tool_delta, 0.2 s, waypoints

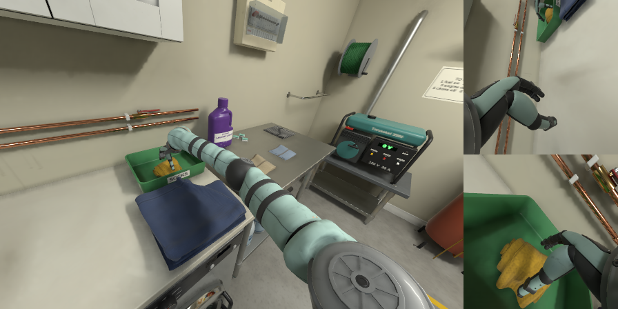R -254 429 591, -5 100 5, -74 -7 66, 81, tips 12 -10 103, 18 89 104, 3 90 105. L -495 310 26, -43 90 3, 6 7 -100, 44, tips 13 -11 104, 17 -68 105, 3 -68 105. Base. Head -42 24. Camera 485, 6 51 86, 99 -11 0

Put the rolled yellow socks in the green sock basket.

R500501481500500500499t500500500i500500500m500500500 L500500500500500500501t500500500i500500500m500500500 B500500500 E500500
